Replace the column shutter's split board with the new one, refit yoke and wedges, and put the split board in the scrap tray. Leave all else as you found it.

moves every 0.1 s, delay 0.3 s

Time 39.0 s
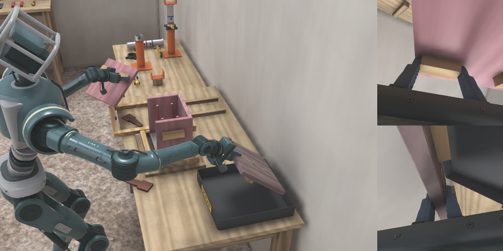C534 R550754573566559546441579484018e450711508 L416749739557541571422500562065e321765691

L512486447509501495500e519511481
L513487447510502493500e515511480
L513489446510504491500e510511479
L514490446511505490500e506511479
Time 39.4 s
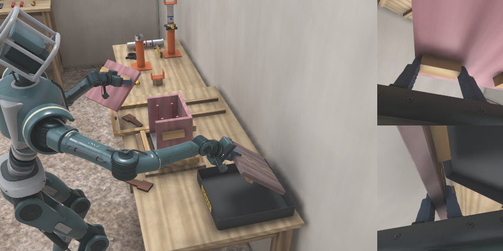C534 R550754573566559546441579484018e450711508 L421742717556535575420498560065e331769684

L514493446511506489500e503510480
L515494446511508488500e502508482
L515495448511509487500e501507485
L516497449510510487500e502505487
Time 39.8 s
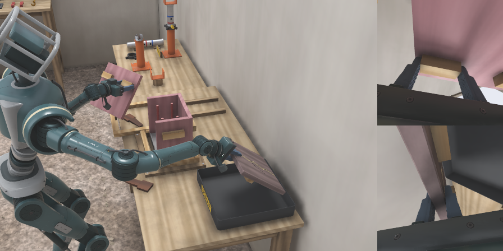C534 R550754573566559546441579484018e450711508 L428738691564512576424502565065e335773674

L517498450509511488500e503503490
L517499451509511488500e506502492
L517501453509512488500e508501494
L518503454508513489500e510500496
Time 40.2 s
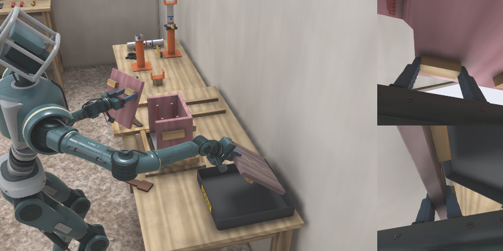C534 R550754573566559546441579484018e450711508 L434737671574491567433507574065e336776668

L520504455508513489500e514498497
L521505457508514489500e517496498
L522508461508514490500e519494501
L522511466507513491500e521493502
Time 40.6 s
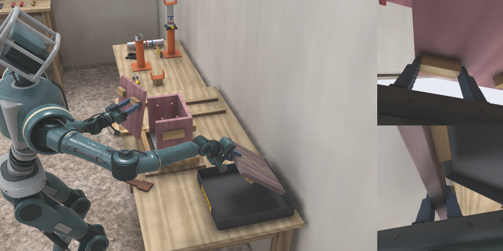C534 R550754573566559546441579484018e450711508 L442739651581471551449510586065e340776665

L519511477506511492500
L515509489505507494500
L508504497504503497500
hold
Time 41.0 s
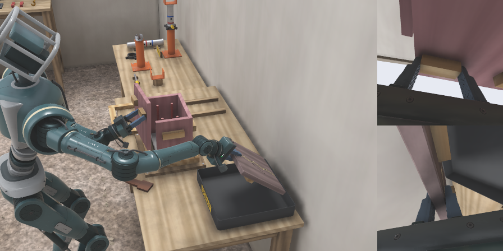C534 R550754573566559546441579484018e450711508 L453744634583453529472508596065e349774665

hold
hold
hold
L500497500502500498500
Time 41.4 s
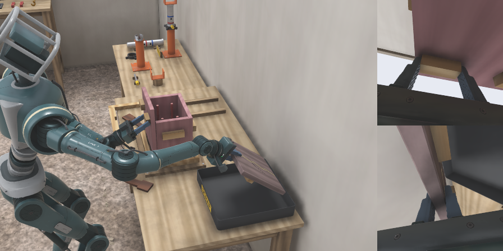C534 R550754573566559546441579484018e450711508 L455746633583451525475506597065e351773666

L500500501
L500506504501500498500
L500513504
L500517502501500499500
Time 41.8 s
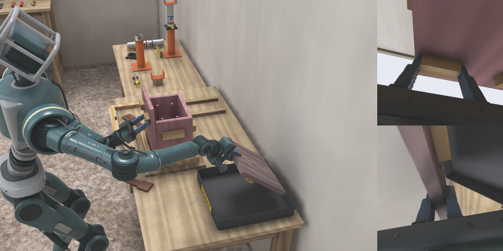C534 R550754573566559546441579484018e450711508 L455746633583450525475506596065e351773666

L499515502
L498509505
L499508504503500500500
L500513498505500500500
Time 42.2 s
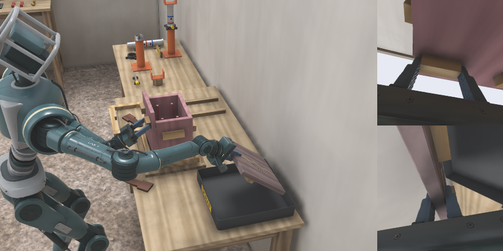C534 R550754573566559546441579484018e450711508 L455753635582449526475508596065e351773666

L501516493507500501500
L502516492507500501500
L502510493506499501500
L501503496
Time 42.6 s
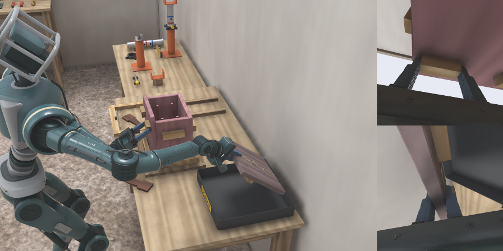C534 R550754573566559546441579484018e450711508 L456759634583449523475505597065e351773665

hold
hold
L499500499500501500520
hold
